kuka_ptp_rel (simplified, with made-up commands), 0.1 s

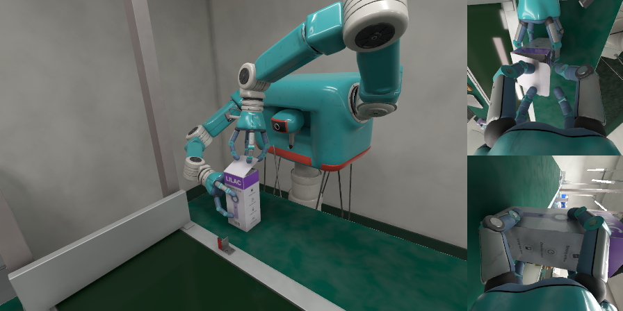R joints 57 26 -62 84 132 -39 -33, 423 98 76, -19 96 -21, 67 28 69, 90, tips 0 -51 124, 51 0 123, 0 53 123, -53 0 123. L joints 124 49 -97 121 -76 70 -32, 387 99 197, 21 4 -98, -54 -83 -15, 45, tips 0 29 123, 29 0 123, 0 -29 123, -30 0 123. Torso joints 338. Base. Camera 769 593 435, -53 -78 -35, -81 58 -7

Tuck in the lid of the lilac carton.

R: GRIP(75.3)
L: PTP_REL {A1 -1.06, A2 0.22, A3 0.10, A4 -2.43, A5 3.55, A6 0.35, A7 -3.73}
L: GRIP(45.9)
